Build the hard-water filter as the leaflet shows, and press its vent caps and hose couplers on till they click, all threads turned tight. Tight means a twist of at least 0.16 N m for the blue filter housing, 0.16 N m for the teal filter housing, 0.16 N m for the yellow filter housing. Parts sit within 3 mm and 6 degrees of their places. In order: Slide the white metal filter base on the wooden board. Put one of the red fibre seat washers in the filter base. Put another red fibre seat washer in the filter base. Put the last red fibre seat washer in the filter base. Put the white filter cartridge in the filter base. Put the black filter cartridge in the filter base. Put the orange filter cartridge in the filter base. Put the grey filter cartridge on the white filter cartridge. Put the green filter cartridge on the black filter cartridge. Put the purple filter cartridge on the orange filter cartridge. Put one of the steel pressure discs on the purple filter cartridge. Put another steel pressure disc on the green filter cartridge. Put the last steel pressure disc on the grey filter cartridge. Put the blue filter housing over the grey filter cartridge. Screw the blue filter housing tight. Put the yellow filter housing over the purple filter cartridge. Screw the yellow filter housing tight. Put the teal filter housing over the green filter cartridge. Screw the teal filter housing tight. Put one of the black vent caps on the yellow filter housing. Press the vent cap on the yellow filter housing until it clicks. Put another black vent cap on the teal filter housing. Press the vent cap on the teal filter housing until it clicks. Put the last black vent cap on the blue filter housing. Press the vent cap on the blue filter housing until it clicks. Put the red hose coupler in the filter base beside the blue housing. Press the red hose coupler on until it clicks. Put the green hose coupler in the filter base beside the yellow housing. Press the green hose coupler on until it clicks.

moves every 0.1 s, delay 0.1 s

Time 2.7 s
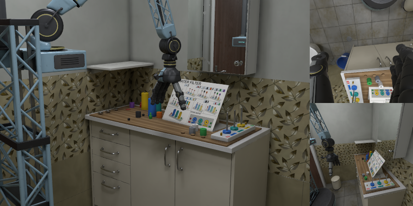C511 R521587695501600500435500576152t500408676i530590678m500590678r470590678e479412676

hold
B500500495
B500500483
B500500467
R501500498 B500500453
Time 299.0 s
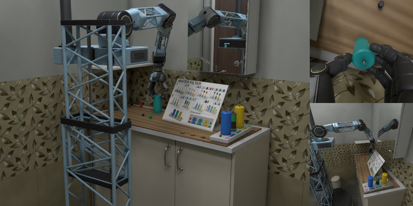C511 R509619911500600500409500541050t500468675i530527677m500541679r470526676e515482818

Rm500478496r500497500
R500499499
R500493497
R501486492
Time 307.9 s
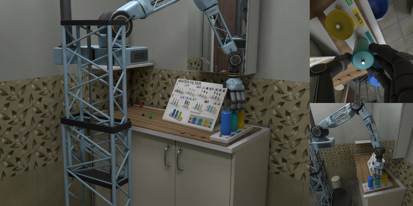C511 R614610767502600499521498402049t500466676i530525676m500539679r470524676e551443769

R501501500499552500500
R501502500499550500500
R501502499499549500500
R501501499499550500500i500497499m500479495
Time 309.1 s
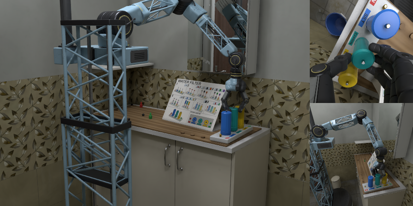C511 R615610767498600499402498518049t500466676i530525676m500539679r470524676e537462797

hold
Rt500507499i500499500m500490499r500499500
R500500500t500499500i500501500m500500501r500501500
R500499500m500501500
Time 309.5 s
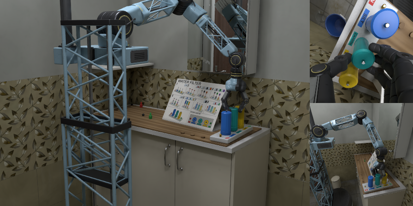C511 R615610767498600499402498519050t500466676i530525676m500540679r470524676e537462797

R500497500500498500500i500501500r500501500
R498492500501487499500t500499500i500501500m500500499r500501500e498490498
R497486499501474499500t500499500i500502500m500501500r500502500e499478492
R496486499501463499500t500495499i500506500m500505499r500507500e510463473
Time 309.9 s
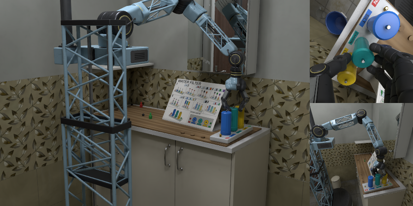C511 R615608767499600499400499506054t500464676i530527676m500541679r470526676e537460797

R496488499501456499500t500491499i500513501m500508499r500514501e517458461
R499492499501453500500t500492500i500513502m500506500r500514502e515469465
R500496500501452500500m500502500e512482474
R500500501501451500500m500499500r500505501e511489478
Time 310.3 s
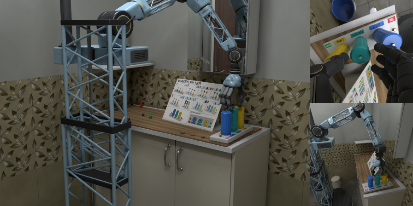C511 R614604766500600500417500445068t500456676i530539678m500548678r470539678e542446784

R500500500500450500500i500502500m500497500
R500500499500449500500m500497500
R501499500501448500500m500497500
R500500500501447501500m500497500
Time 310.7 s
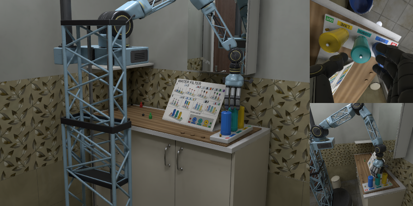C511 R614604766500600500477500403067t500455676i530542678m500546678r470542678e546441775

R500500500500447501500
R500499500500447500500
R500499500501447500500
R500500499501447500500
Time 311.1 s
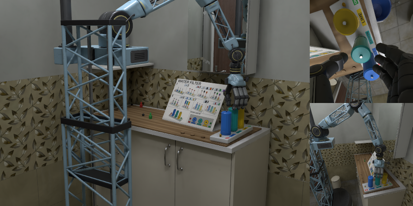C511 R614604766500600500552499415065t500455676i530542678m500543678r470542678e551438765

R501500499501447500500
R500500501501447500500
R500499501501446500500
R500500500500446500500e511499471
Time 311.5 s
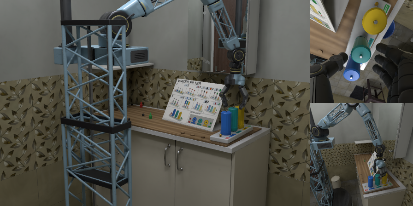C511 R614604766500600500597500477065t500455676i530542678m500543678r470542678e555436754

R500500500500447501500
R499500500501447501500
R499500501501447500500
R499500500501447500500
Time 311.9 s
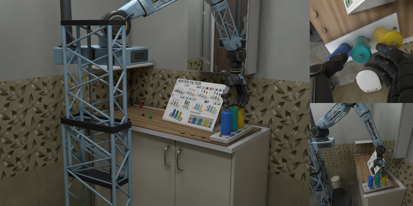C511 R614604766500600500584500554065t500455676i530542678m500543678r470542678e560436742

R500500500501447500500
R500500500501447500500
R499500500500447500500
R499500500500447500500
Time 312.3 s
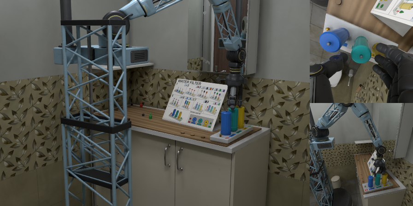C511 R614604766500600500521500598065t500455676i530542678m500543678r470542678e563437731

R499500500501447500500
R500500499501448500500
R500500499500449500500
R499500500500449500500
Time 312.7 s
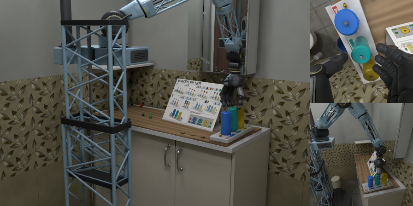C511 R614604766500600500446500584065t500455676i530542678m500543678r470542678e566440720

R499500501501450500500
R500500500501453500500
R500500499500459500500
R500500500500468500500
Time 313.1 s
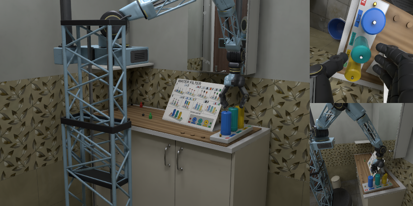C511 R614604766500600500404500528065t500455676i530542678m500543678r470542678e569444710

R500500501500483500500
R500500500
R499500500500500500500
hold
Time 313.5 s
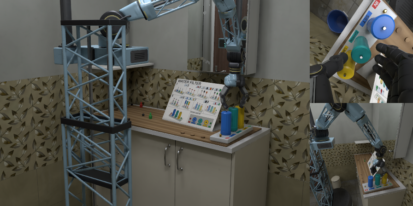C511 R614604766500600500400500507065t500455676i530542678m500543678r470542678e569447706

R500501500t500502500i500498500m500498500r500498500
R501508500t500506500i500494500m500494500r500494500
R501514500t500509500i500491500m500491500r500491500
R501514501t500511500i500495500m500489500r500495500
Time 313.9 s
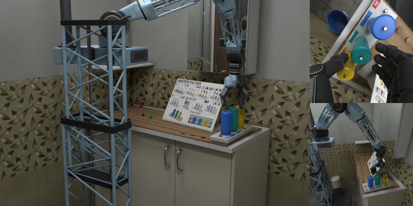C511 R614606766500600500400500507059t500458676i530539678m500540678r470539678e570447707

R501510500t500505500i500495500m500494500r500495500
R501505500t500501500i500499500m500498500r500499500
R501503500t500507498i500496499m500494498r500496499
R502502500t500514496i500494498m500490497r500493498
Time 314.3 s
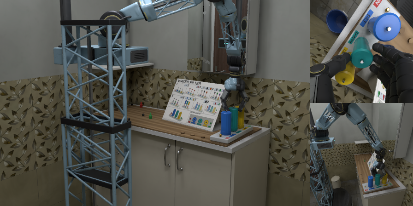C511 R615610766500600500400500507053t500462676i530534678m500538679r470534678e571451708

R502501500500503500500t500518495i500492498m500487497r500491498
R501500500500514500500
R500500499500528500500t500516496i500495499m500482497r500495499
R499500499500539500500t500516496i500496499m500480496r500496499
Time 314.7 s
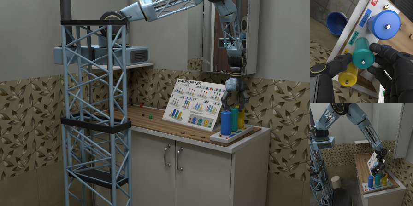C511 R615610766499600500402499520050t500466675i530526676m500540678r470526676e571451709

R499500499500546499500m500479496r500496499
R499500499499549499500i500497500
R499500499499551500500
R499500499499552500500
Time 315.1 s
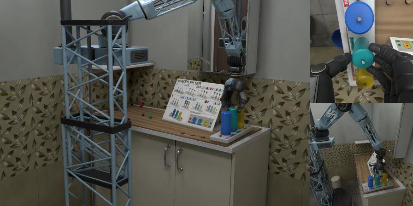C511 R615610765500600500437500577050t500466675i530525676m500539678r470525676e569446717

R499501499499553500500
R498501499499554500500
R498500499499554500500
R498501500499554500500
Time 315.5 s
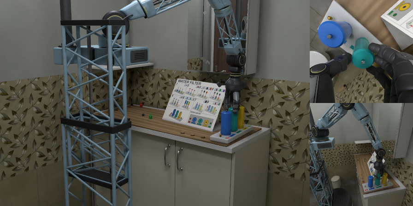C511 R614610765500600501510499599050t500466675i530525676m500539678r470524676e566442729

R499501500499554500500
R499500500499554500500
R499501500499554501500
R499501500499554501500
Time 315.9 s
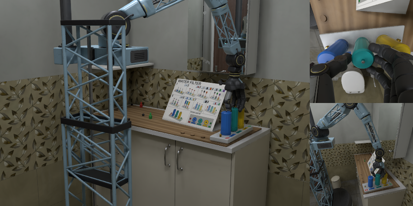C511 R614610766500600501578499562050t500466675i530525676m500539678r470524676e562440740

R499500501499553501500
R499501501499553500500
R499501501499554501500
R499500501499554501500
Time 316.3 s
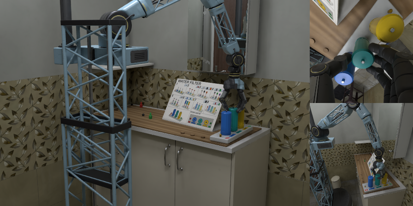C511 R613610766501600501599499488050t500466675i530524676m500539678r470524676e558440751

R500501501499554501500
R500501500499554501500
R500501500499554501500
R500501500499553501500
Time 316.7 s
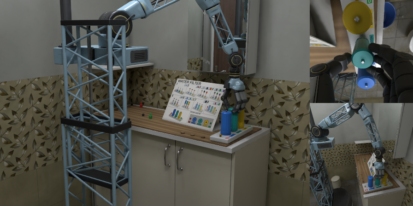C511 R614610767500600500560500420050t500466676i530524676m500539678r470524676e554442763

R500501500500553500500
R500501500500553500500
R500501500500552501500
R500501500499550501500
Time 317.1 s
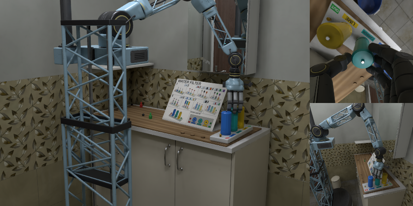C511 R614610767500600500486500401050t500466676i530524676m500539678r470524676e549445774

R500501499499549500500
R500501499500549500500
R500501499500548500500
R500501499500547500500
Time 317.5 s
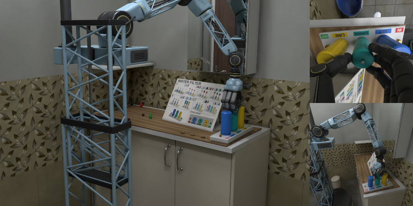C511 R615610767500600500423500436050t500466676i530524676m500539678r470524676e544450784

R500501498499547500500e488518523
R500501498499546500500e481530534
R500501499500541500500e482530531
R500501499500534500500
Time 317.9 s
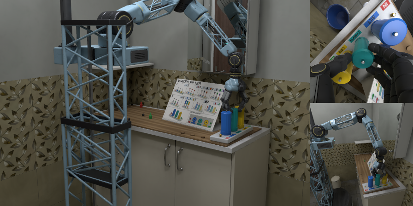C511 R615610767500600500400500498050t500466676i530524676m500539678r470524676e539459794

R500501499500521500500t500517495i500498499m500480496r500499500
hold
hold
hold
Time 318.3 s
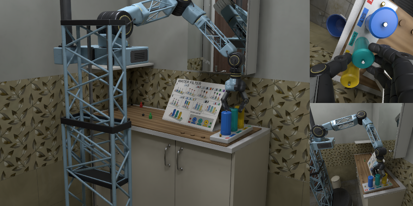C511 R615610766500600500403500523050t500466675i530524676m500539678r470524676e536463799

R500500500t500509498i500499500m500489499r500499500
R500499500t500501500i500499500m500499500r500499500
R500498500t500499500i500501500m500501500r500501500
R499497500500498500500
R498492500500487500500t500499500i500501500r500502500
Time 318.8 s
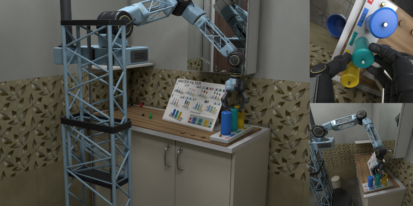C511 R615610766500600500403500523053t500465676i530525677m500541679r470524677e536463799

R497488500500474500500i500501500m500501500r500502500
R496488499500463500500t500496500i500505500m500504500r500505500e511467475
R497491500500456500500t500492500i500513501m500507500r500513501e518460463
R500493499501453500500t500491500i500514501r500514501
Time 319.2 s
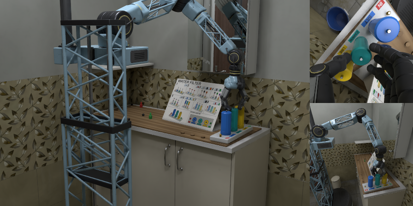C511 R614606767500600500401500489056t500463676i530527677m500542679r470527677e537455794

R500497500501453500500t500495500i500511501r500511501
R499499501500453500500m500500499
R500500500500452500500t500499500i500503500m500498499r500503500
R501500499501451500500r500502500
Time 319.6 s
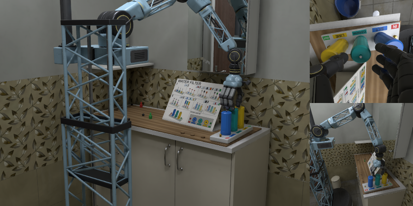C511 R614605766500600500430500428068t500456676i530541678m500547678r470541678e543445782

R501500499501450500500m500498500
R500499500500449500500m500497500
R500499501500448500500
R500500500501447500500
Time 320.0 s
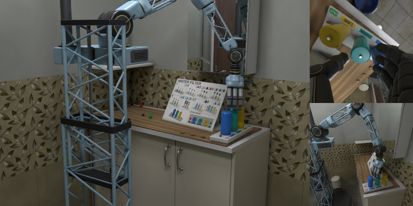C511 R614605766500600500497500400066t500456676i530542678m500544678r470542678e548441773

R500500499501447501500
R501499499501446500500
R500500501501446500500
R500500501500447500500
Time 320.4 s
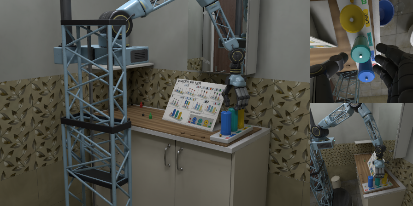C511 R614605766500600500569500428064t500456676i530542678m500543678r470542678e552438762

R500500500500447500500
R500500500501446500500
R500499500501446501500
R500499500501447500500
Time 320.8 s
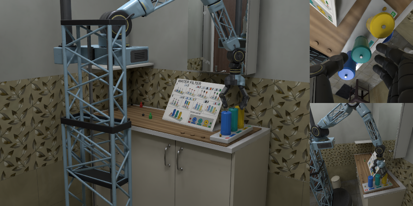C511 R614605766500600500600500499064t500456676i530542678m500543678r470542678e557436752

R500500501501447500500
R499500500500446500500
R500500500500446500500
R500500500501447500500
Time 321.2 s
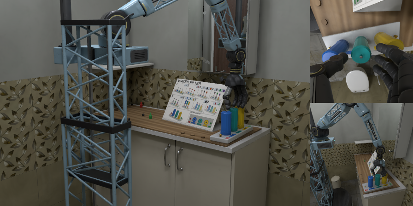C511 R614605766500600500571500571064t500456676i530542678m500543678r470542678e560436741

R499500500501447500500
R499500499500447500500
R499500500500446500500
R499500500501446500500
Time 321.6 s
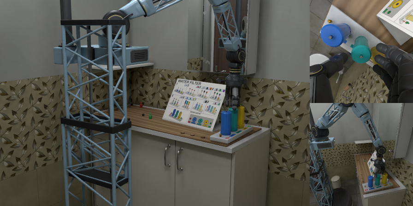C511 R614605766500600500499500600064t500456676i530542678m500543678r470542678e564438730

R499500499501447501500
R500500499500447500500
R500500500500448500500
R499500501501450500500
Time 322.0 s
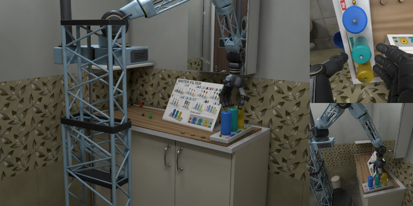C511 R614605766500600500428500569064t500456676i530542678m500543678r470542678e567441719

R500500500501457500500
R500500499501466500500
R499501500500480500500
hold
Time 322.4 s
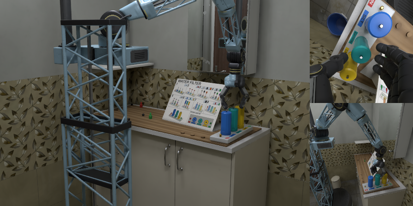C511 R614605766500600500401500513064t500456676i530542678m500543678r470542678e569445710

hold
R500499500
R500500500t500502500i500499500m500498500r500499500
R501507500t500505500i500495500m500495500r500495500
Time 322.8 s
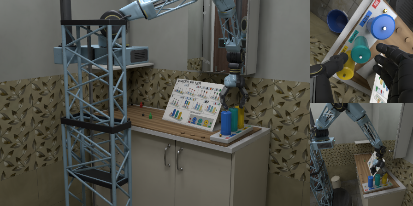C511 R614605766500600500400500506064t500456676i530542678m500543678r470542678e569445709

R502514500t500509500i500492500m500492500r500492500
R502515500t500511500i500489500m500490500r500489500
R501511500t500503500i500499500m500499500r500499500
R501505500t500507498i500499499m500496499r500498499
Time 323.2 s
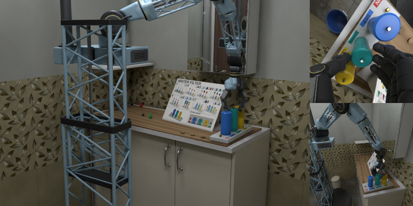C511 R615610766500600500400500507051t500463676i530533678m500537678r470534678e571449710

R501502500t500513496i500497499m500492498r500496499
R502501500t500516496i500493499m500489498r500493499
R501500500500502500500m500488498
R500500500500513500500t500515496i500493499m500483497r500494499
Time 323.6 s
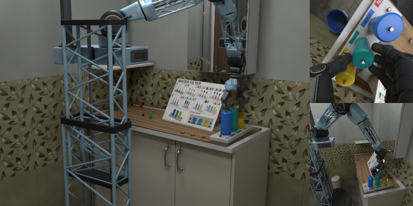C511 R615611766500600500400500507050t500467675i530530677m500540678r470530677e571450710

R500500499500526500500t500515496m500482497r500495499
R499500499500538500500i500496499m500481497r500496499
R499500498499546500500t500516496i500496500m500480497r500496500
R499500498499550500500
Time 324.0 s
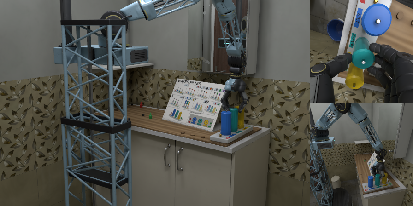C511 R615611766499600501412499548049t500467675i530526676m500540678r470526676e570448714

R499501498499552500500
R498501498499552499500
R498501499499552500500
R498501499499552500500
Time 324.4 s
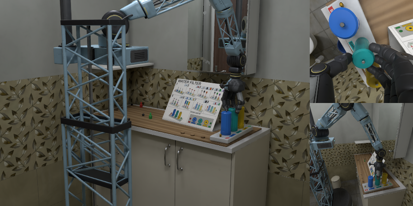C511 R615610765500600501469499595049t500467675i530525677m500540678r470526677e567444725

R498501499499553500500
R498501500498553500500
R498501500498552501500
R498501500499552501500
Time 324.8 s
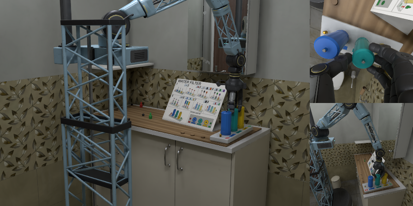C511 R614610765500600501545499589049t500467675i530525677m500540679r470526677e564441736

R498501500499552500500
R498501500498552500500t500514496i500498499r500498499
R499501501498552501500
R499501501499553501500
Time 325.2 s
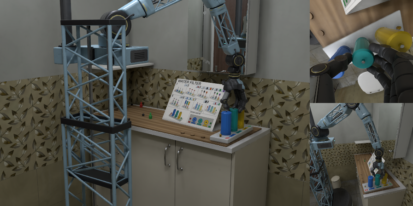C511 R613611766501600501594499533049t500467675i530525677m500540679r470526677e560440747

R499501501499553501500t500515496m500480496
R499501501499552501500t500516495r500497499
R499501501499552501500
R500501501500552501500
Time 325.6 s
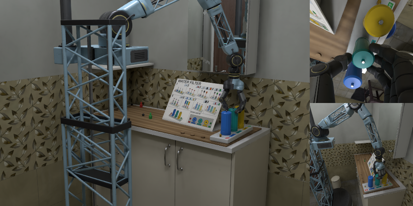C511 R613611767501600500590499457049t500467675i530525677m500539678r470526677e556441759

R500501500500552501500
R500501500500552501500
R500501500499552501500
R500501500499552501500
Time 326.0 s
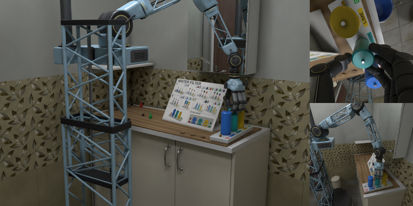C511 R614611767500600500535500406049t500467676i530525676m500539678r470525677e552444769

R501501500500551500500
R501501500500550500500
R501501499500549500500
R500501499500544500500
